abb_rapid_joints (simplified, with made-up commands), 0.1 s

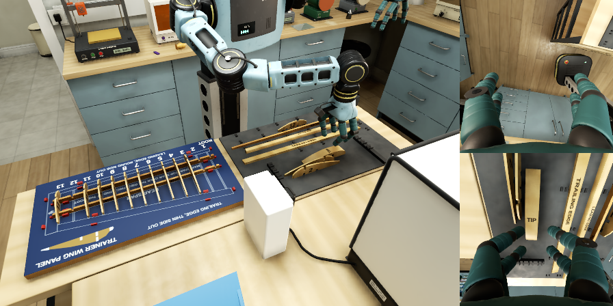R joints 70 7 -70 65 -113 95 61, 535 -4 938, -1 5 -100, -99 14 1, 34, tips 18 -25 131, 19 25 131, -19 25 131, -19 -25 131. L joints 57 115 -47 112 -73 96 -87, 303 507 1110, 0 0 -100, 0 -100 0, 112, tips 19 66 131, 19 -66 131, -19 -66 131, -19 66 131. Torso joints 731. Base. Camera 946 -637 1482, -64 40 -66, 55 83 -3
T_ROB_R: MoveAbsJ [70.2,7.1,-69.9,65.3,-113.4,94.8,61.4], v10, fine, tool0;
T_ROB_R: g_MoveTo 33.7;
T_ROB_R: Set_thumb [18.4,-25.0,131.1];
T_ROB_R: Set_index [18.6,24.9,131.1];
T_ROB_R: Set_middle [-18.6,24.7,131.1];
T_ROB_R: Set_ring [-18.6,-25.1,131.3];
T_ROB_L: MoveAbsJ [56.7,115.2,-46.5,111.9,-72.7,96.5,-87.1], v10, fine, tool0;
T_ROB_L: g_MoveTo 111.7;
T_ROB_L: Set_thumb [18.6,66.1,131.0];
T_ROB_L: Set_index [18.6,-66.1,131.0];
T_ROB_L: Set_middle [-18.6,-66.1,131.0];
T_ROB_L: Set_ring [-18.6,66.1,131.0];
Set_torso [731.1];
Set_base [0.0,0.0,0.0];

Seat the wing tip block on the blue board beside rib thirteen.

T_ROB_R: MoveAbsJ [72.2,-1.7,-70.4,53.0,-114.6,91.6,61.9], v500, fine, tool0;
T_ROB_R: g_MoveTo 33.3;
T_ROB_R: Set_index [18.6,25.0,131.0];
T_ROB_R: Set_middle [-18.6,24.8,131.0];
T_ROB_R: Set_ring [-18.6,-25.1,131.2];
T_ROB_L: MoveAbsJ [56.8,115.2,-46.5,111.9,-72.6,96.5,-87.1], v10, fine, tool0;
Set_base [0.0,0.2,0.0];
